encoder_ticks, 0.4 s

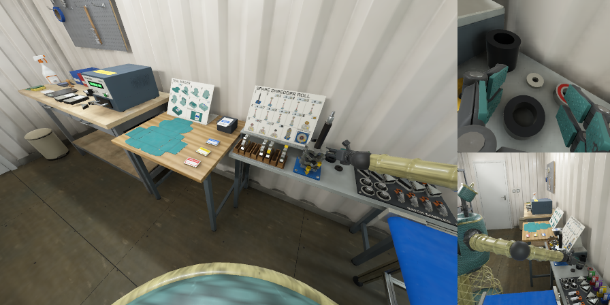R joints 113 64 39 95 14 22 96, 906 -552 21, 87 -2 -50, -2 -100 1, 76. Torso joints 557. Base. Camera 135 8 615, 76 8 -65, 11 -99 0
3333,2778,2494,3124,2213,2296,3143,76,557,0,0,2048

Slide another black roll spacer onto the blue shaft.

3321,2779,2503,3118,2211,2291,3153,76,557,0,0,2048
